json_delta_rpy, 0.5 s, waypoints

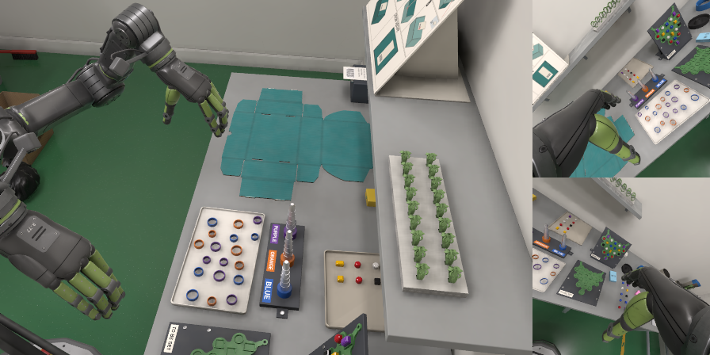R 426 1 333, 0 0 -100, 100 0 0, 96, tips 15 -12 123, 21 106 124, 4 106 125, -13 107 122, -28 104 102. L 408 428 299, 0 0 -100, -100 0 0, 96, tips 15 12 123, 21 -106 124, 4 -106 125, -13 -107 122, -28 -104 102. Base. Camera 787 -288 913, -21 69 -69, 95 30 1

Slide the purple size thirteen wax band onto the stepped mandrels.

{"right": {"position": {"x": 0.3, "y": -1.1, "z": -0.1}}, "left": {"position": {"x": 0.4, "y": -1.3, "z": 0.3}, "grip": 0.74, "index": {"index_x": -5.4, "index_y": 0.0, "index_z": 0.0}, "middle": {"middle_x": 1.8, "middle_y": 63.8, "middle_z": -46.5}, "ring": {"ring_x": 2.9, "ring_y": 67.0, "ring_z": -51.2}, "little": {"little_x": 7.4, "little_y": 67.4, "little_z": -28.9}}}
